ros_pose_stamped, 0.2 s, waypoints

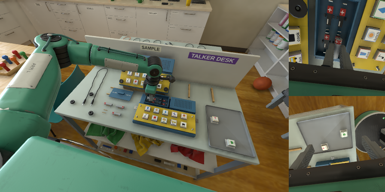R 440 -373 212, -1 0 -100, -100 0 1, 110. L 551 90 58, 0 0 -100, -100 -1 0, 13. Base. Camera 130 18 569, 63 17 -76, 26 -97 0
right_pose: {position: {x: 0.4401, y: -0.3732, z: 0.2117}, orientation: {x: 0.708, y: -0.706, z: -0.004, w: 0.001}}
right_gripper: {position: 0.1100}
left_pose: {position: {x: 0.5508, y: 0.0895, z: 0.0578}, orientation: {x: 0.709, y: -0.705, z: 0.000, w: 0.000}}
left_gripper: {position: 0.0133}
base: {forward: 0.0000, left: 0.0000, turn_left: 0.000}

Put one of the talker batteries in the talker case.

right_pose: {position: {x: 0.4403, y: -0.3731, z: 0.2116}, orientation: {x: 0.708, y: -0.706, z: -0.003, w: 0.002}}
left_pose: {position: {x: 0.5508, y: 0.0900, z: 0.0444}, orientation: {x: 0.709, y: -0.705, z: 0.002, w: 0.000}}
left_gripper: {position: 0.0086}
base: {forward: 0.0000, left: 0.0001, turn_left: 0.000}
